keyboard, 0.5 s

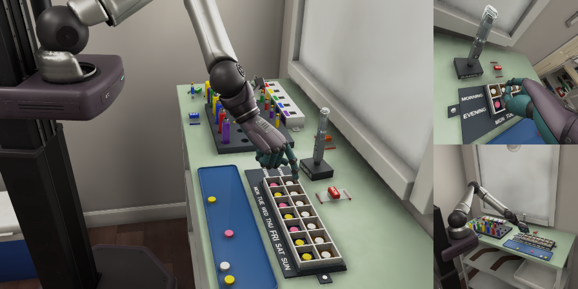R 121 512 740, 0 100 0, 80 0 -59, 0, tips 32 78 95, 28 109 122, 5 40 64, -10 38 59, -22 37 54. Base. Camera 571, 0 51 86, 100 1 0

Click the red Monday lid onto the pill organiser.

> a3 f11 s7
